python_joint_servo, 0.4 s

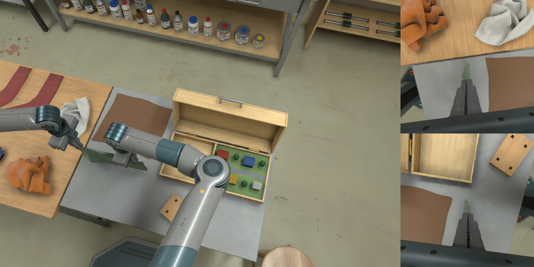R joints 77 15 -93 99 -103 86 -6, 551 10 165, 0 0 -100, -100 0 0, 2. L joints 82 48 -99 111 -101 77 -25, 553 254 166, 0 0 -100, 100 0 0, 2. Torso joints 840. Base. Camera 268 -339 1265, 39 10 -92, 25 -97 0
right.servo_j([1.347, 0.269, -1.624, 1.721, -1.802, 1.492, -0.099])
right.gripper.move(0.002)
left.servo_j([1.430, 0.834, -1.736, 1.932, -1.762, 1.352, -0.445])
left.gripper.move(0.002)
torso.move(0.840)
base.move(0.000, 0.000, 0.000)

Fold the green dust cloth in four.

right.servo_j([1.306, 0.269, -1.652, 1.741, -1.849, 1.468, -0.069])
left.servo_j([1.382, 0.839, -1.755, 1.958, -1.820, 1.320, -0.411])
